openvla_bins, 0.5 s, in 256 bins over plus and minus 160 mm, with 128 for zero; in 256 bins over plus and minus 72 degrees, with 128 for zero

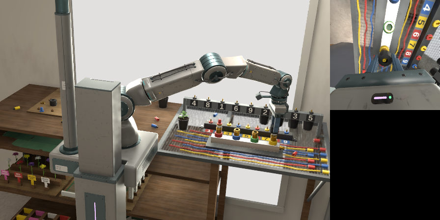R 486 78 1943, -3 92 39, -1 -39 92, 36. Base. Camera 962, 3 -92 -40

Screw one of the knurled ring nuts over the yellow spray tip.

127 137 131 128 128 128 58 128 128 128
